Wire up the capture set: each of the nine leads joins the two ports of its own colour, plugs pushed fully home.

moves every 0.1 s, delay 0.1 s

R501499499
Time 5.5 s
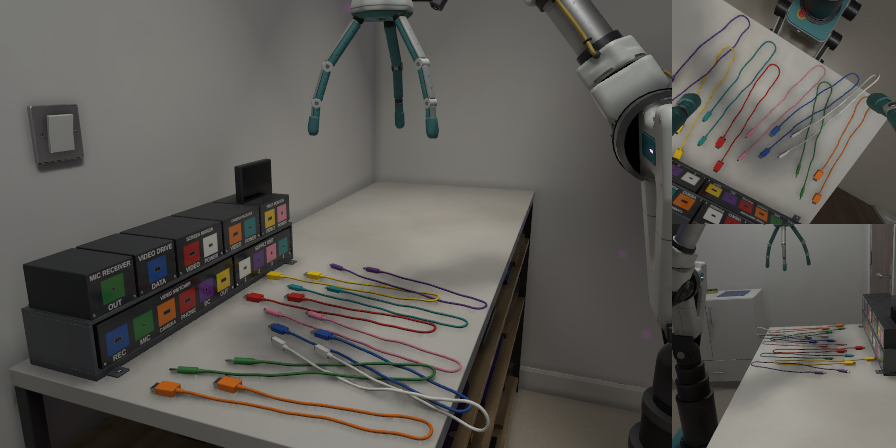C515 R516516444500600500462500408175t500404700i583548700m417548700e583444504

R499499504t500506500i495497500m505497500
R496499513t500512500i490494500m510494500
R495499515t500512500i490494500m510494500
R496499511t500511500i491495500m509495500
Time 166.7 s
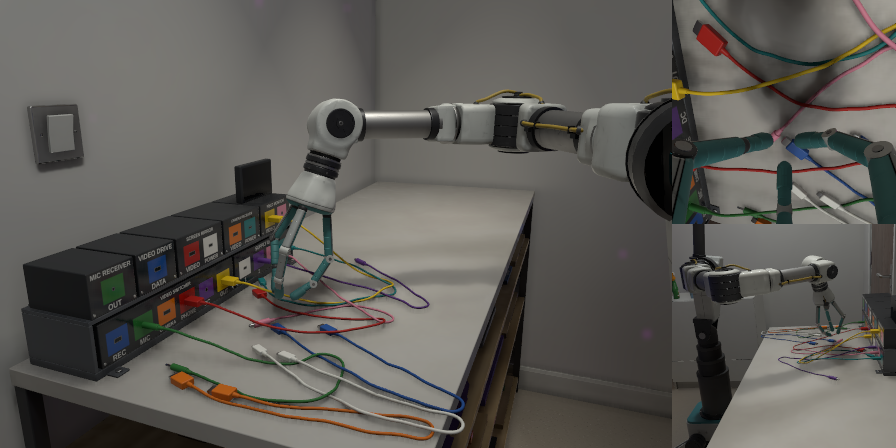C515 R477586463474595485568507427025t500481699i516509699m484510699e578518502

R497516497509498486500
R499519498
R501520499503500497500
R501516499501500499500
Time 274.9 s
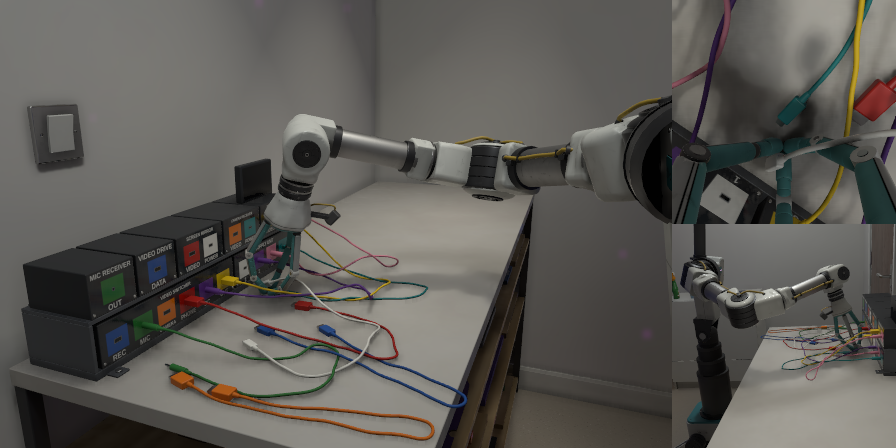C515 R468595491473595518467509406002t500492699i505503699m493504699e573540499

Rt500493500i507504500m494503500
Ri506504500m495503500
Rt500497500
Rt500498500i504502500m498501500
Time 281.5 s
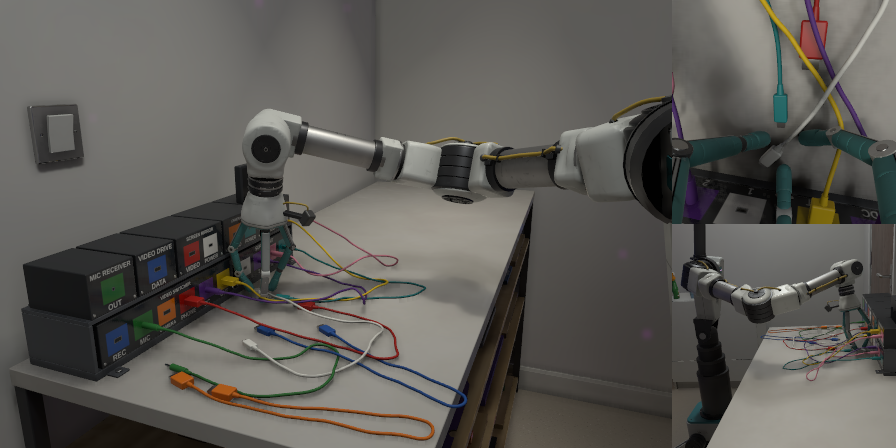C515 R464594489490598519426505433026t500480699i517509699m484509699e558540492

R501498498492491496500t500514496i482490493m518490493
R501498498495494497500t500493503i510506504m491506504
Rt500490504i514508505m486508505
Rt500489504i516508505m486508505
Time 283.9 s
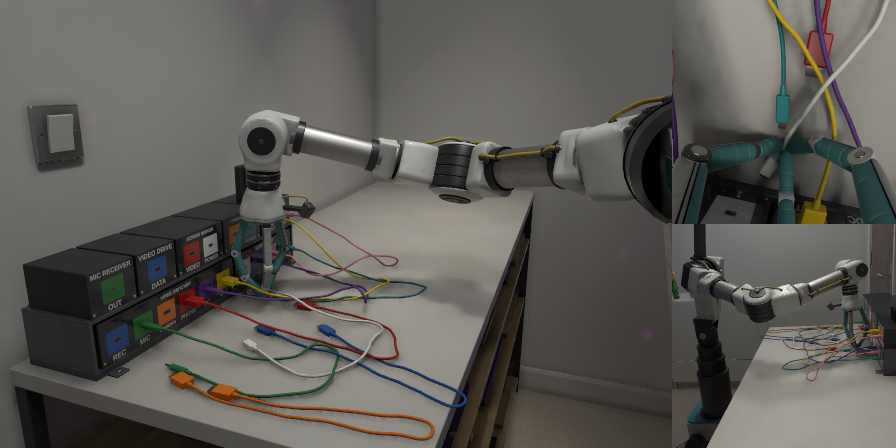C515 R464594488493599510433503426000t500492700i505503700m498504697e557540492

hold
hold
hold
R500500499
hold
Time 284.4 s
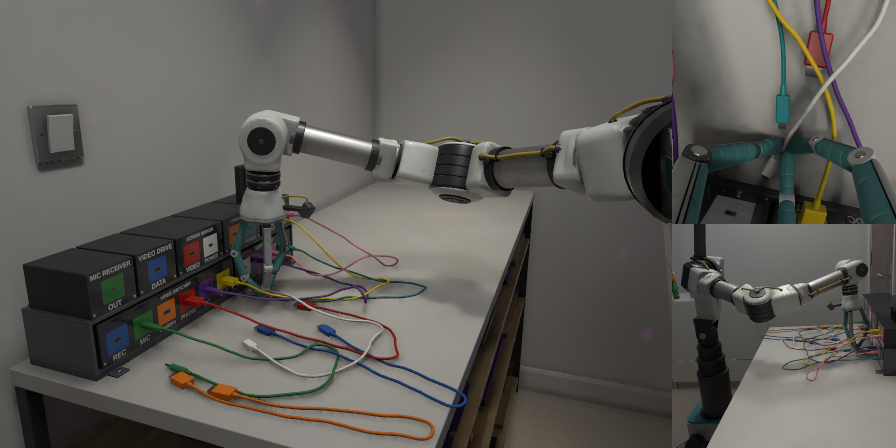C515 R464594488493599510433503426000t500492700i505504701m498505697e557540492

hold
hold
hold
R503491495
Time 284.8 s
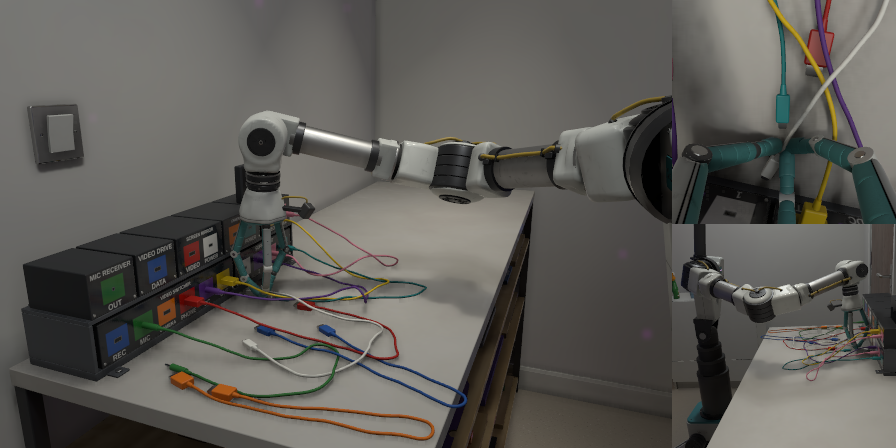C515 R464595488493599510433503426000t500492700i505504701m498505697e556540491

R505484491500499500500
R508479482499495502500
R511480473498491503500
R514485466497487505500
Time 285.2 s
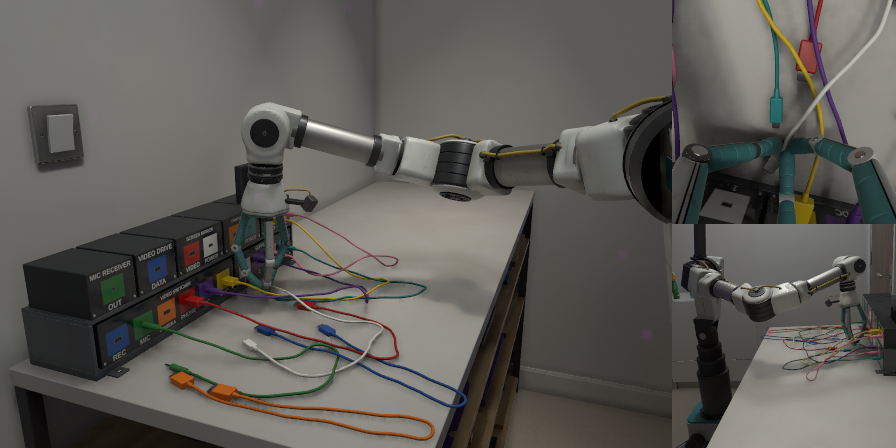C515 R466589483491599509436501423000t500492700i505504701m498505697e558539493

R515490462497484506500
R514497460496482506500
R514502459496482506500
R513509461496484505500
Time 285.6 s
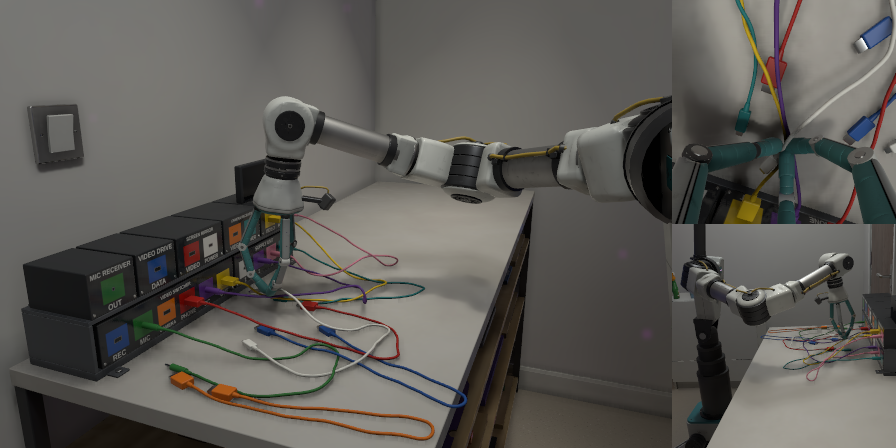C515 R470588470483598502453494412000t500492700i505504701m497505697e564541495

R512514465496486505500
R510517474497490503500
R507518483
R504513492
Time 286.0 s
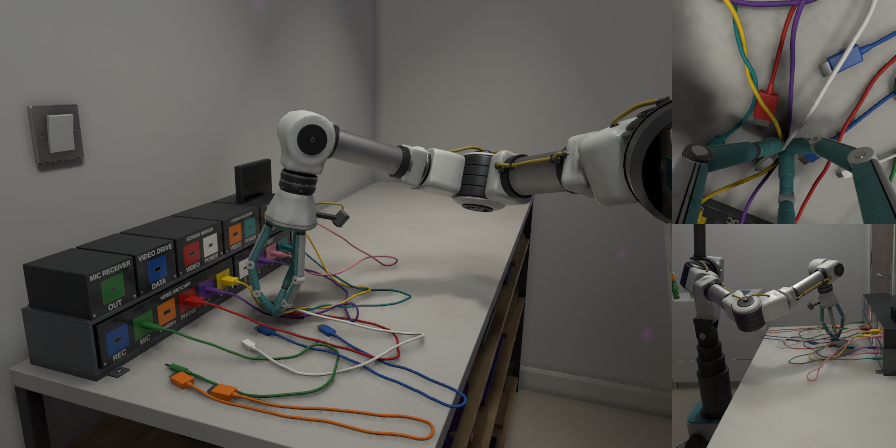C515 R473593461478598497465489407000t500492700i505504701m497504697e568546496

R503508498
Rt500512495i486491493m506494497
Rt500513495i484490492m508492496
Rt500515494i482488491m510491495
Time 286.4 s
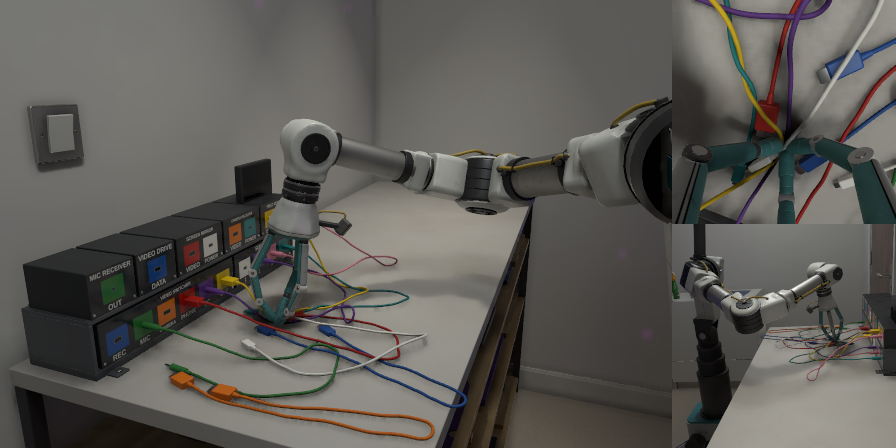C515 R474595461478598496465489407000t500492700i505504701m497504697e569546496

Rt500516494i480487490m512490495
Rt500518493i478486489m514489494
Rt500519493i477486488m514489493
R501498498
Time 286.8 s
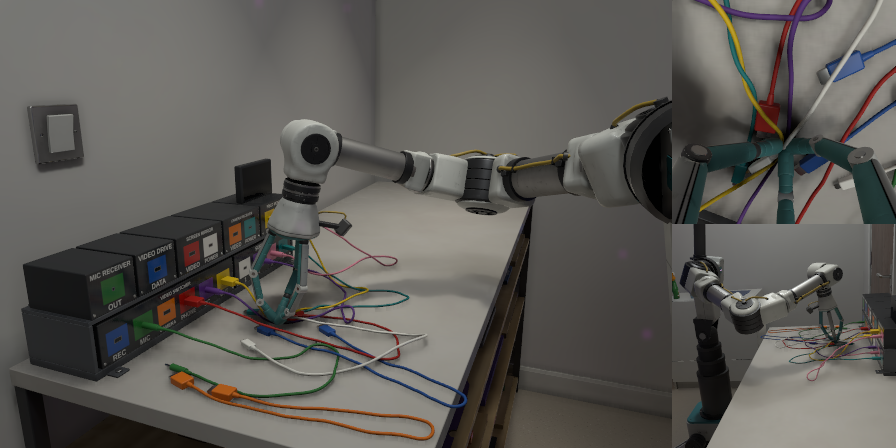C515 R474595461478598496465489407000t500492700i505504700m498503697e569546496

R501493498
R501486498502500499500
R500478498507500497500
R500472501510500496500t500516493i480488490m511491494
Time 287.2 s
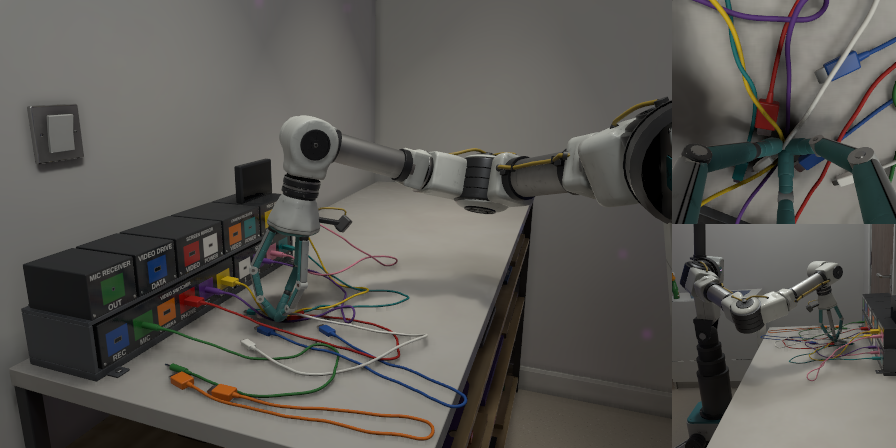C515 R474592461480598499465491407000t500492700i504504700m498504697e567545496

R500471506512500495500t500511496i487491494m505495498
R501476509509500496500t500510497i489493495m503496499
R502485507506500497500
hold
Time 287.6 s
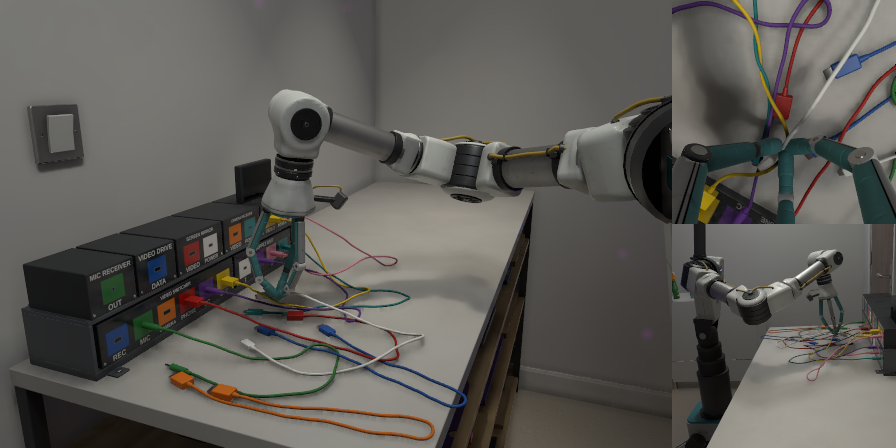C515 R475584464484598509465503406000t500492700i505504700m497504697e562539494

R501497500
hold
hold
hold
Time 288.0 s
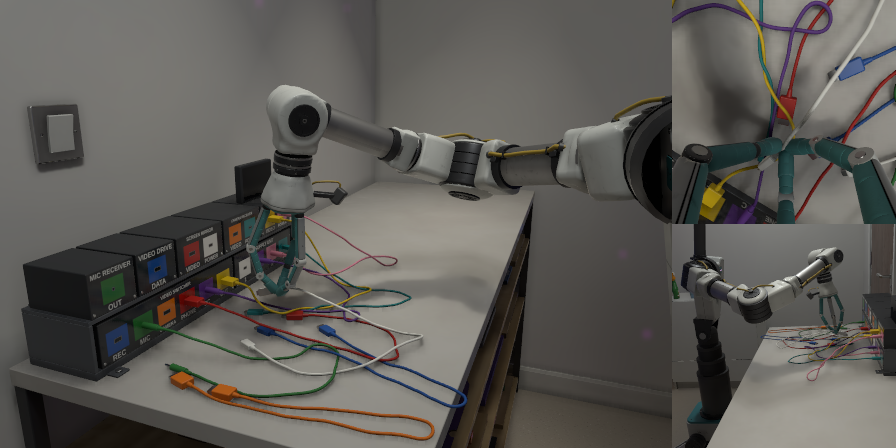C515 R475583464485598510465504406000t500492700i505504700m497504697e562539494

R502500508500500501500
R503501519498501502500
R505506532494502503500
R506510539490504505500
R505517541488504506500
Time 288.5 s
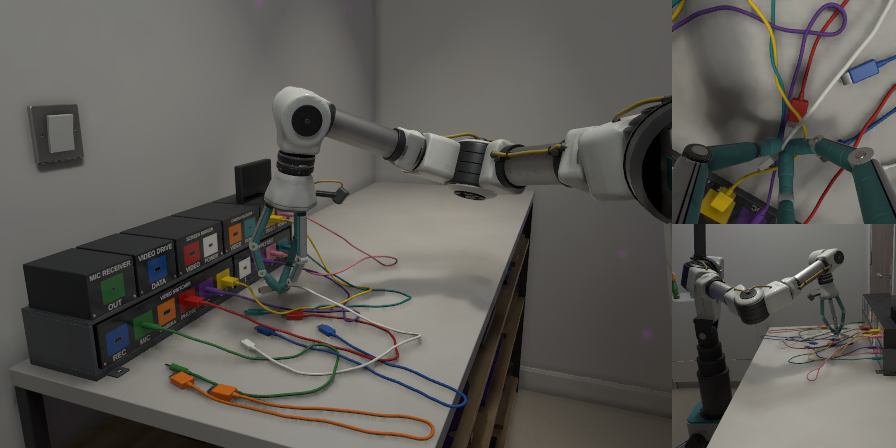C515 R475584469483598508464502407000t500492700i505504700m497504697e566539496

R504521539488505506500
R504522531491503505500
R504520522494502504500
R505514516
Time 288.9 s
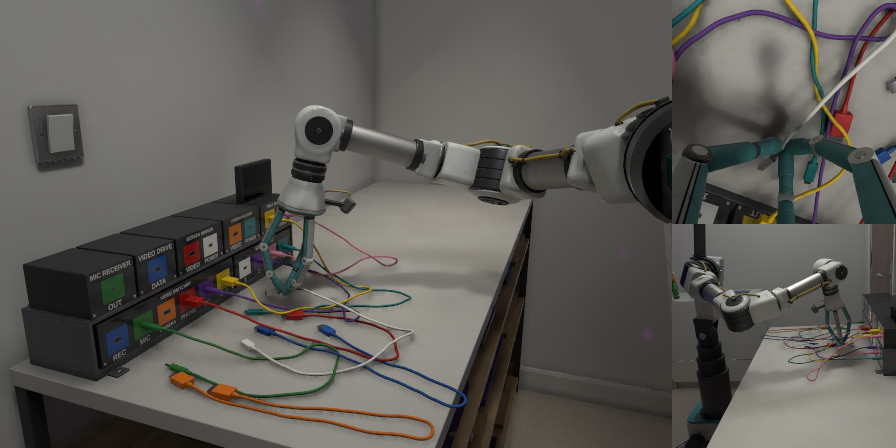C515 R476592483477597495460485410000t500492700i505504700m497504697e579543500

R506508512
R504504508m504495498
hold
R501500500
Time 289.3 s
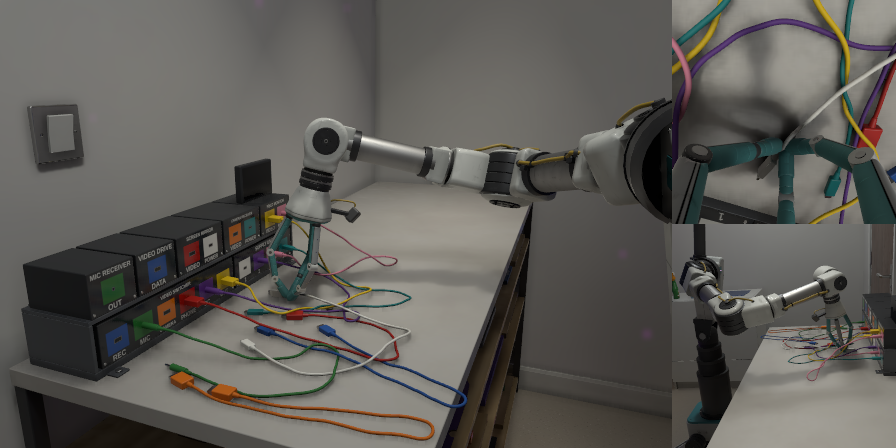C515 R478595487475597493460483410000t500492700i505504700m497504697e582544500

Rt500511496i486491494m506494498
Rt500513495i484489493m508492497
Rt500515494i482488491m510491495
Rt500512495i485490492m508493496
R501499499t500503497i496496496m499498499
R501498498502500499500t500492499i508503499m489503502
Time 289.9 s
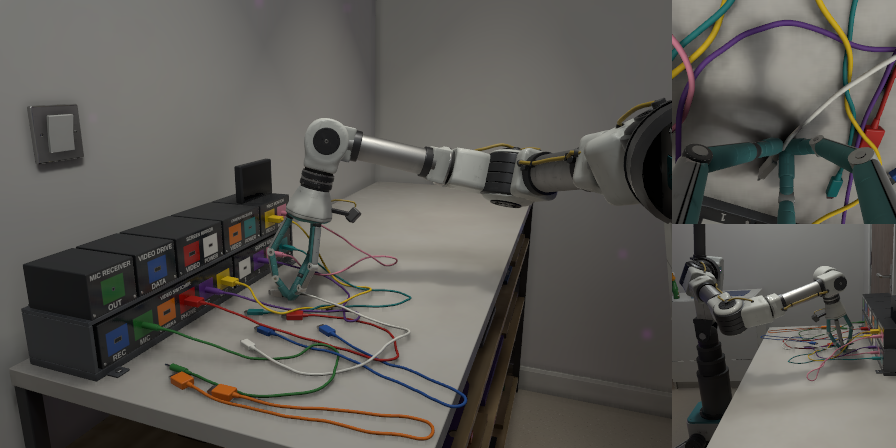C515 R478595487475597493460483410000t500492700i505504700m497505697e582544500

R500496497506500498500t500488500i512506500m486505503
R499493495509499497500t500488500i513507500m484506503
R498489495511499497500t500494500i508504500m493504501
R496487497512499497500t500499500i502501500m498501500
